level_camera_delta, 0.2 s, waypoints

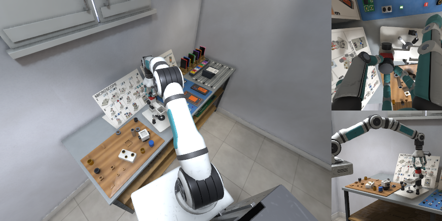R -107 698 780, 0 100 -1, -18 -1 -98, 36, tips 0 -26 146, 111 -36 131, 15 21 146, -15 22 147, -112 -37 129. Base. Camera 904, 0 75 66, 100 0 0

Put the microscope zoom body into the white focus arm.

R499500501501537500484t500512494i494502505m494493495r507489495l506502505 B500500500
